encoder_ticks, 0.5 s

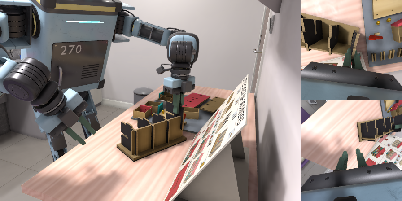R joints 91 57 -78 91 -72 64 -149, 529 -251 125, 5 57 -82, 8 81 58, 26. L joints 98 21 -81 78 76 -90 48, 562 106 114, 1 0 -100, 14 99 0, 5. Torso joints 444. Base. Camera 1037 -539 426, -65 68 -33, 72 70 3
3087,2694,1158,3083,1234,2775,349,26,3162,2289,1125,2939,2912,1020,2594,5,444,0,0,2048

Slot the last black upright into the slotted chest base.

3086,2693,1157,3081,1234,2775,348,26,3138,2281,1111,2916,2895,1048,2585,0,444,0,0,2048
